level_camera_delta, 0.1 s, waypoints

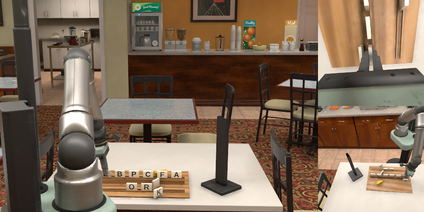R -237 667 1688, 17 99 -1, -5 0 -100, 8. Base. Camera 729, 0 22 98, 100 1 0

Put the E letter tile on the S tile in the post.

R500492500499499500492 B500500500
